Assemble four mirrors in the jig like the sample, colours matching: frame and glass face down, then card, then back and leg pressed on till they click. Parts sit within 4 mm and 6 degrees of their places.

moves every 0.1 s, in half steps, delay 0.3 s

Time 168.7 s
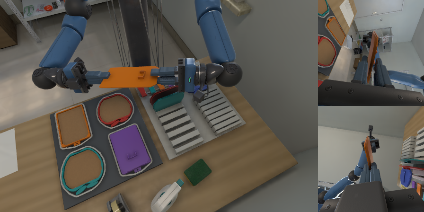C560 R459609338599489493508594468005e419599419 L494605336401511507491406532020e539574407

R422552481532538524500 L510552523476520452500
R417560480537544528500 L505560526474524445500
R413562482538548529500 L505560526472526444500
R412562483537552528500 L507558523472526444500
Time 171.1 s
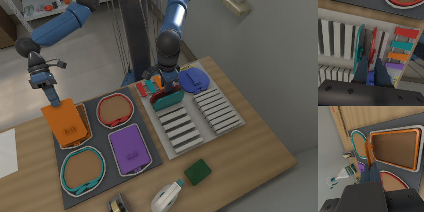C560 R397648333531567432472574561005e423602439 L507648354500600500459500591020e521593433

hold
hold
hold
hold
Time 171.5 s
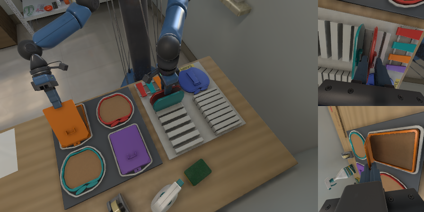C560 R397650333531567432472574561005e423602439 L507651354500600500459500591020e521593433

hold
hold
R499502502 L500498500
R497512508503500502500 L500482500
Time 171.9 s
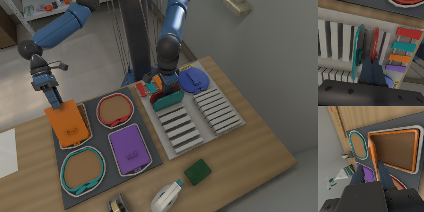C560 R397650333531567432472574561036e423602439 L507651354500600500459500591005e521593433

R493524512509500504500 L498462499499500502500
R491540518514500505500 L494440498494500511500
R491550521517500508500 L488426496490500523500
R491556521518500509500 L480418493484500538500
R492556517517500508500 L474416488477500550500
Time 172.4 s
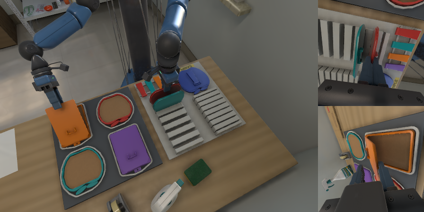C560 R397653335530570435471572563036e423602439 L507647354499600500459500591005e521593433

R495550514515500507500 L473416487475500559500
R497540510512500507500 L471418485478498561500
R497528508509500504500 L473436482495496559500
R497520508506500502500 L475456476514494554500
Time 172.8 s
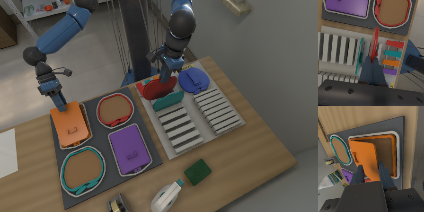C560 R395665339526579444468562572036e422602437 L503630352473595487459500591005e525595437

R496512509503500502500 L481472473531492549500
R494504511 L489482472543492546500
R492500514 L497482470549492545500
R493494515 L502476471552490544500
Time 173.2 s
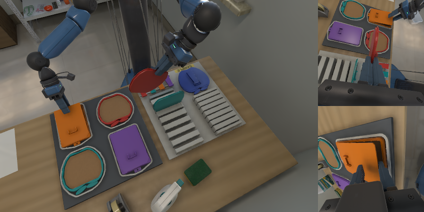C560 R394672341523583450466555576036e421602436 L497616349436575482458485590005e530594435

R496482515 L502472474550488543500
R502470514498496496500 L497472475550490543500
R523452503491486488500 L486476479548490542500
R550440488483476482488 L478482483545490537500
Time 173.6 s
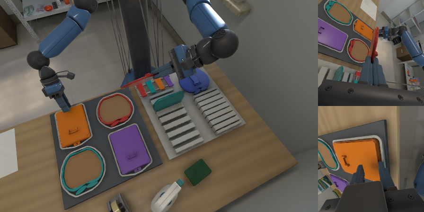C560 R393673344522584450465555576036e422602437 L495611342414551501466441573005e535586421

R574432479475464473500 L477490487535494527500
R592424475469456469500 L480494493524496518500
R598420474464452468500 L490498497511498508500
R600418481461452465500
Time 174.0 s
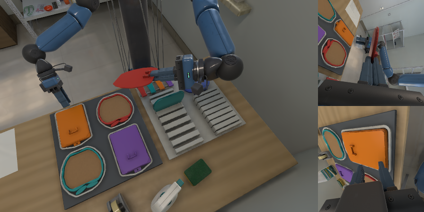C560 R398663344534578448462562569036e423602439 L493606337402520507485411543005e538578410

R597416488461454465500 L502498501500500500500
R596414493461454465500
R591412496459454464500
R586412500459454464500
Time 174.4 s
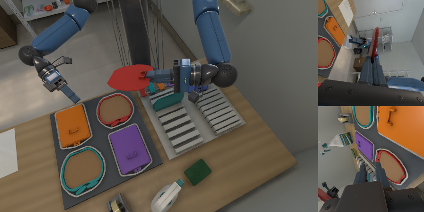C560 R419646339568552448462585536024e421602436 L490605336401511507492406533005e537575407

R583410503458456466500
R579412505461458465500
R565424507466464469500
R548440506474474475500
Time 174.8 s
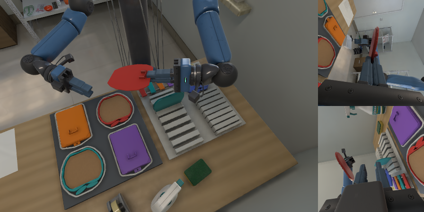C560 R439627338592518466480598497024e418601429 L491605336401511507492406532005e537575408

R528466503485486486500
R509488502
hold
hold
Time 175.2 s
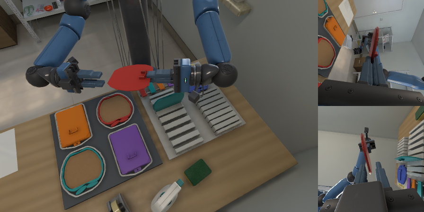C560 R453610339599491490506595469024e418599419 L491605336401511507492406533005e537575408

R516498499
R531496499
R540496498 L500500500
R542496497
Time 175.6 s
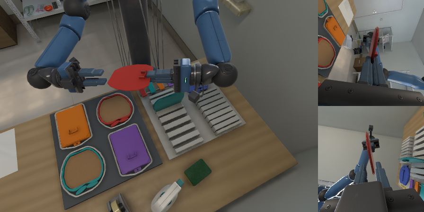C560 R454609339599489492508594467024e418599419 L490605336401511507492406533005e537575408

R531496499
R516498499500500500476
hold
hold
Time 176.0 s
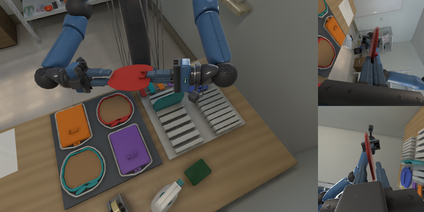C560 R462608338599489492508594468024e420599420 L490605336401511507492406533005e537575407

hold
hold
hold
hold
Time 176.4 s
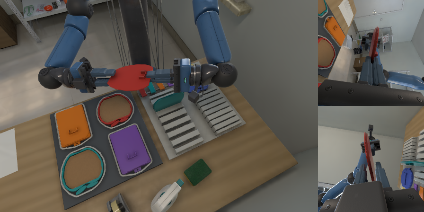C560 R464608338599489492508594468024e420599420 L490605336401511507492406533005e537575407

hold
L499498502500500500515
hold
hold
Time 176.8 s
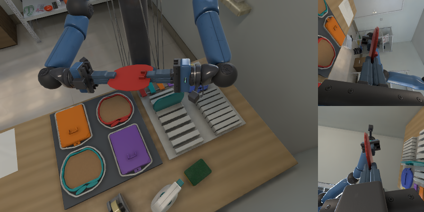C560 R465608338599489492508594468005e420599420 L490605336401511507492406533005e537575408

hold
hold
hold
R499500502 L503500500
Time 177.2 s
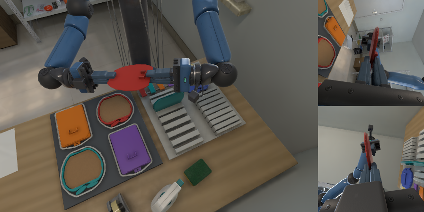C560 R464608338599489492508594468005e420599420 L490605336401512507491406532017e537575408

R489504502502500501500 L512502501500502497500
R477512500506504505500 L523506503496504492500
R475526496516514515500 L525522507489508479500
R478544496527524523500 L522538511481514465500
R482558497535532529500 L515552517476520452500
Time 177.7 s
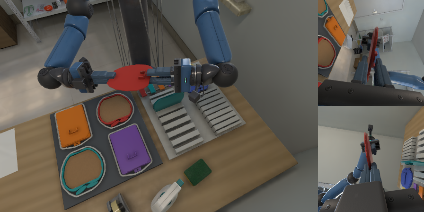C560 R463609338599489492508594468005e420599420 L491605336401512508491406533020e538574407

R487566497540538533500 L511560518474524445500
R484570501540540533500 L513564515472524444500
R482570504540544533500 L517562513472524441500
R477568510539546532500 L522558511472524441500
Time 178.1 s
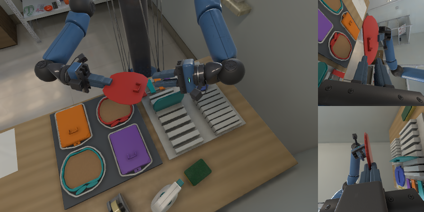C560 R459618337597508476488598487005e421601428 L496613338408537514473416546020e538575407

R474566518534548531500 L524556511474524442500
R469564527531552529500 L527552513475524443500
R465560536527554528500 L529548515476526442500
R463554545521552526500 L532546517476526442500
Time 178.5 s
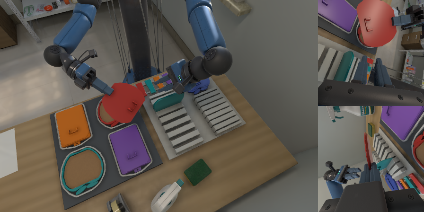C560 R455633338578542454466591525005e425602443 L500627341437576516453445569020e532579411

R466544547515548524500 L532540517477524447500
R476530537508534516500 L526528515483518459500
R487516523504518508500 L517518511489512472500
R494508511502508504500 L509510504495506486500
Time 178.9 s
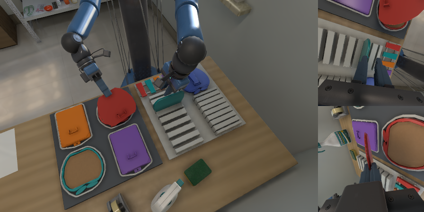C560 R447647345545566441465575557005e425600460 L506638344477597508452482586020e524585419

hold
L501500498500500500500
hold
R500500500 L499502502
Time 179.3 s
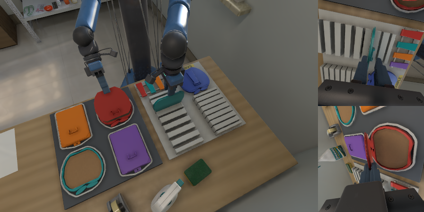C560 R444651352529572437470569565005e423598468 L510642347500600500459500591020e521589426

R500504500 L499514502
R500510500 L499528502
R500516500 L500534500
R500518500 L500534500
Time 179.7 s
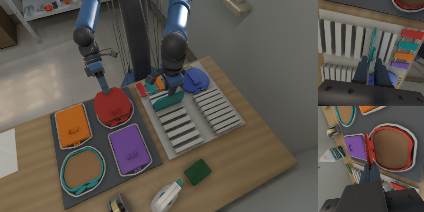C560 R444651351529572437470569565005e423598468 L511643346500600500459500591020e521589426

R501514498 L501524498
R502510501500500500531 L502512501500500500480
R500506503
hold
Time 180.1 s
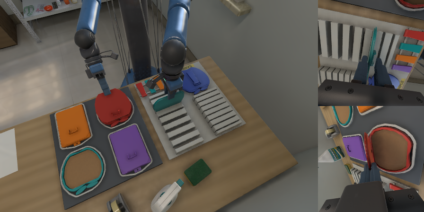C560 R444655351529572437470569565005e423598467 L510650347500600500459500591020e521589426

R500500500
hold
hold
R499502502 L500496500
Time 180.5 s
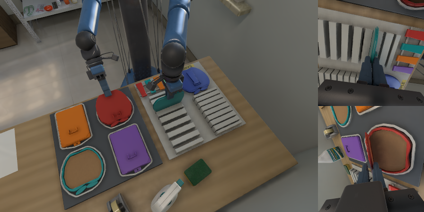C560 R444656351529572437470569565020e423598467 L511651347500600500459500591005e521589426

R497512508506500502500 L500480500
R495524514512500504500 L498464499499500502500
R491540518515500507500 L494452498496500509500
R490550520518500509500 L488450496490500523500
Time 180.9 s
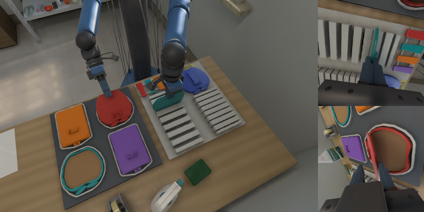C560 R444656351529572437470569565036e423599467 L511651347500600500459500591005e521589426

R493550520518500509500 L482462491484500538500
R495546514517500508500 L474474488477500550500
R497536510512500507500 L473476487475498559500
R496522509509500504500 L470474487478498561500
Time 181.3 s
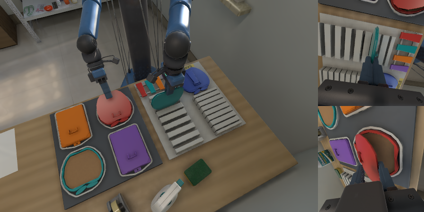C560 R442665355525580446467560573036e423599465 L509642346491600496459500591005e523591428

R494510511 L471470485494494558500
R493504512502500501500 L474466485512492554500
R493500515 L477458485530490550500
R492494514 L484450485542488547500
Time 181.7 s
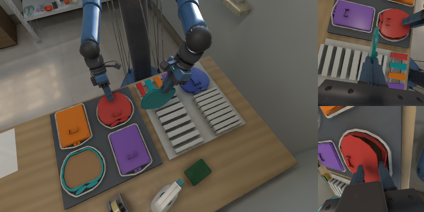C560 R441673358521586454464551578036e423600461 L503636343452585480458498591005e529594434

R495480514500498497500 L493442487549488545500
R501466508498494496500 L496440489549490545500
R514448488494484488500 L493438490549492545500
R527434468490472477488 L489438492550492543500
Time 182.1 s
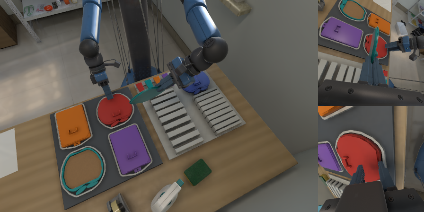C560 R440673360521586454464550579036e423599464 L498627340424564489458464583005e533589426

R532426451484462468500 L479442491548494542500
R532422444478454463500 L469452491545496540500
R526418447472452461500 L470466493535496529500
R518416453466454462500 L478480496524498518500
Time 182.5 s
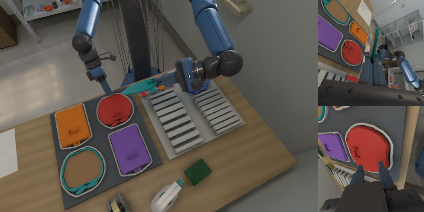C560 R443662358535582454460557572036e425599464 L497613338407536503472424558005e538580414

R511414463462458461500 L487490500511500508500
R507414470459460461500 L496496502503500502500
R505414476455462463500
R506416479455464463500
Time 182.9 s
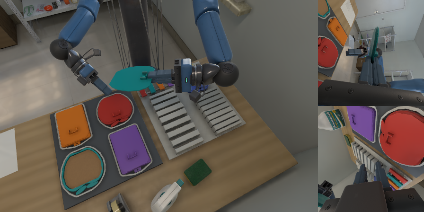C560 R448644347570557458459581543024e426602449 L491606336401512507491406534005e537575408

R511418483455464463500
R514422488455466463500
R519434492461472468500
R519448495469478474500
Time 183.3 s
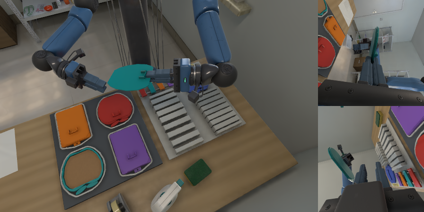C560 R449625341593522470478598503024e421602434 L490605336401511507492406532005e537575407

R514468498481486485500
R507484500490492493500
hold
hold
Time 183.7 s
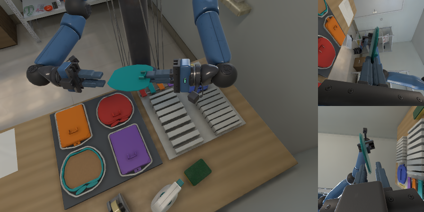C560 R453611339599492489505596471024e418599420 L490605336401511507492406532005e537575407

hold
R516498499
R533498500
R543496500
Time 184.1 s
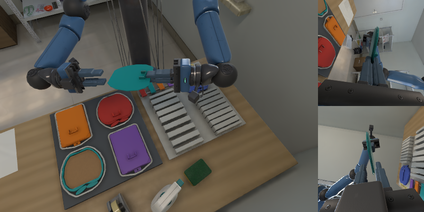C560 R454609339599488493509594467024e417599418 L490605336401511507492406532005e537575407

R544496498
R531496499
R514498501500502500476
hold
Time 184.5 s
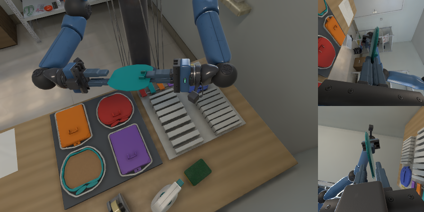C560 R460609338599488493509594468024e419599419 L490605336401511507492406532005e537575407

R500500500
hold
hold
hold
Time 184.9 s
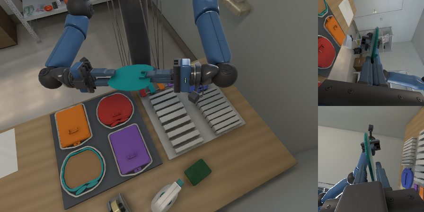C560 R464608338599488492508594468024e420600420 L490605336401511507492406532005e537575407

L500498500500500500515
hold
hold
hold
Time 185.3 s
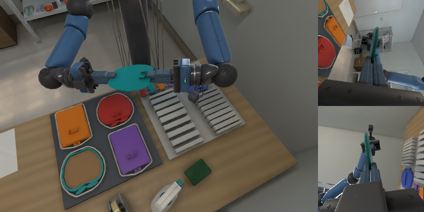C560 R464608338599488492508594468005e420600420 L490605336401512507491406532005e537575407

R497498500 L503500502
R485504496503502502500 L519500502498500499500
R473512487506506505500 L538500499494498495500
R461528465516516509500 L568504499484496485500
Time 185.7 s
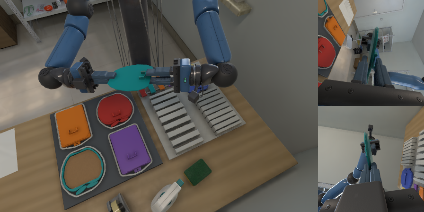C560 R464608338599489492508594468005e420600420 L490605336401512507491406532020e537575407

R452544441525528517500 L594512502474492475540
R448560423535538524500 L612516502464490468500
R447570412539544528500 L620518504460488460500
R443576406539548528500 L625518507460484457500
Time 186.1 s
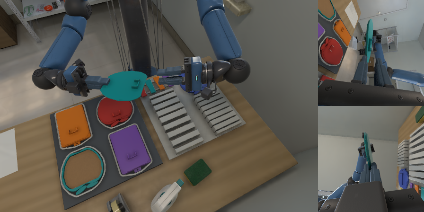C560 R457613332598495483500597476005e419599419 L502606336402520504483410540020e541576409

R439578406539550528500 L624516512463482457500
R435578407538552526500 L625512515465482453500
R431576409532554527500 L625508517468482450500
R424576415529556527500 L625504520469480449500
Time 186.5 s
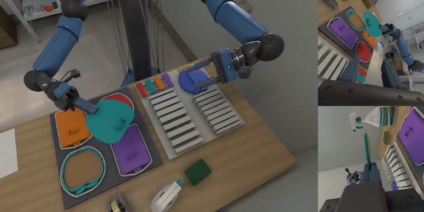C560 R445629313586523454479597508005e417598415 L529610337413546483454435560058e548582419

R423574423526556525500 L625500525470478450500
R432560438519550522500 L611498526474480455500
R447546454514538518500 L590496524479484461500
R468526476507524510500 L557496514489490474500
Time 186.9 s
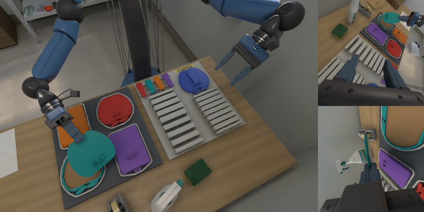C560 R429646294556551434471586542005e415595408 L557611341440567457427474563060e552589431

R487510490502510504500 L528496506495494486500
L509498502
hold
R500500500
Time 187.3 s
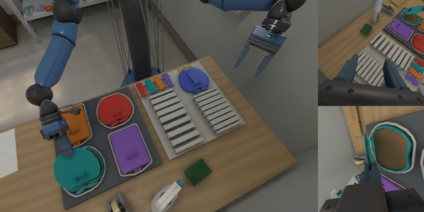C560 R419654286533561428475579556005e416593402 L574611345462573443417501556060e551593439

hold
hold
R502504501
R502510501502502501500
R500514500
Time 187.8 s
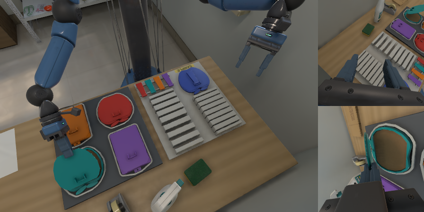C560 R419655285533561428475579556005e416592401 L574611345463573442417502556060e551593440

R500516500
R499516502
R499510502500500500531
R500504500
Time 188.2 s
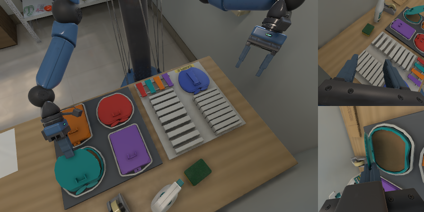C560 R419657285532562429475578557005e416592401 L574611345463573442417502556060e551593440

hold
hold
hold
hold
